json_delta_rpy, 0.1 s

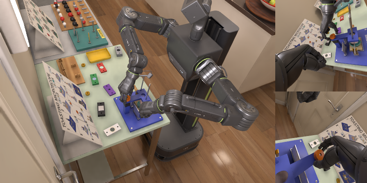R 491 112 144, -1 -2 -100, 86 51 -2, 39, tips 12 13 105, 20 65 105, 5 65 105, -8 34 49, -18 33 44. L 472 279 202, 0 0 -100, -67 74 0, 0, tips 12 -35 104, 20 -42 105, 5 -42 105, -8 -35 51, -18 -34 46. Base. Camera 803 759 1046, -32 -56 -76, -90 43 6

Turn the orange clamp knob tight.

{"right": {"position": {"x": 0.9, "y": 0.0, "z": -0.2}, "rotation": {"roll": 0.2, "pitch": -0.2, "yaw": 10.8}, "grip": 0.51, "little": {"little_x": 0.9, "little_y": -0.5, "little_z": 3.0}}}
